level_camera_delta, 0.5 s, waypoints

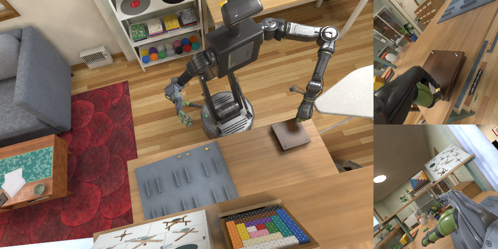R -94 1016 508, 90 8 -43, -39 -32 -86, 96, tips 15 -12 123, 21 106 124, 4 106 125, -13 107 122, -28 104 102. L 501 1314 581, 1 100 0, 31 0 95, 1, tips 17 -36 123, 15 -61 125, 6 -44 67, -9 -40 59, -21 -40 53. Base. Camera 2226, -12 91 40, 99 14 0

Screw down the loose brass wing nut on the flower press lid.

R500500500500500500500 L501501500500582499503t498503500i500501499m500500502r499499502l500500501 B500500500
